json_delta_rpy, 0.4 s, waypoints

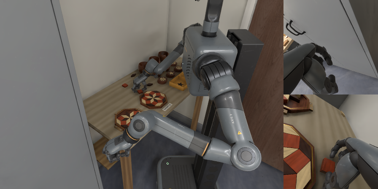R 374 -335 8, 0 0 -100, 96 29 0, 22, tips 17 20 108, 26 73 109, 6 44 75, -13 40 67. L 446 364 172, 0 1 -100, -98 -18 -1, 13, tips 17 -26 108, 26 -67 109, 6 -44 74, -13 -40 67. Base. Camera 331 872 868, 2 -80 -59, -100 -1 -1

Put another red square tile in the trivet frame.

{"right": {"position": {"x": 0.0, "y": -0.2, "z": 0.2}, "grip": 0.13, "thumb": {"thumb_x": 1.0, "thumb_y": 4.9, "thumb_z": 0.0}, "index": {"index_x": -0.3, "index_y": -8.3, "index_z": 0.0}, "middle": {"middle_x": 0.0, "middle_y": -0.1, "middle_z": -0.7}, "ring": {"ring_x": -0.1, "ring_y": 0.0, "ring_z": -0.5}}, "left": {"position": {"x": 0.1, "y": -0.2, "z": -0.1}, "thumb": {"thumb_x": 0.0, "thumb_y": -0.1, "thumb_z": 0.0}, "index": {"index_x": -0.5, "index_y": -0.1, "index_z": -0.1}, "middle": {"middle_x": 0.0, "middle_y": 0.0, "middle_z": 0.1}, "ring": {"ring_x": -0.1, "ring_y": 0.0, "ring_z": 0.1}}}
